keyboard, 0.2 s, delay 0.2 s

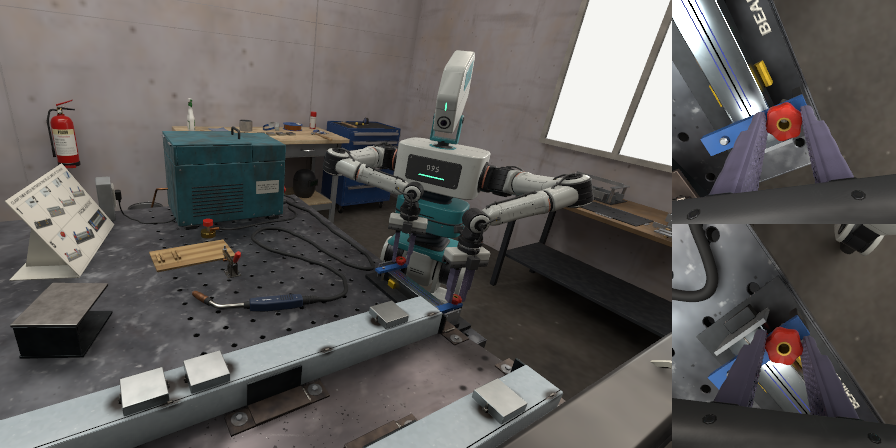R 300 632 1221, 0 100 -1, 97 0 -22, 37. L 436 630 994, 0 100 -1, 96 1 27, 37. Base. Camera 719, 4 39 92, 100 -10 0

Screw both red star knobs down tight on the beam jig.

R> r1 e23 x16 L> e23 x14
